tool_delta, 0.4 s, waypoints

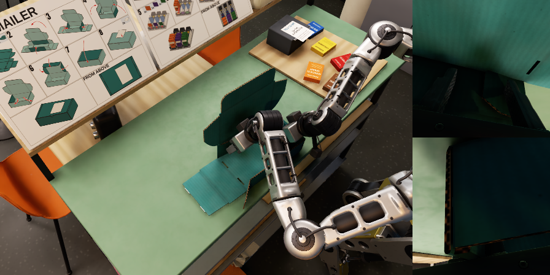R 238 901 682, -38 79 48, -78 0 -62, 9. L 98 884 616, -27 91 32, -77 0 -64, 64. Base. Camera 925, 0 81 59, 100 0 0

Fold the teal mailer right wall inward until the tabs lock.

R507500510499499498491 L498499498500499500499 B500500500
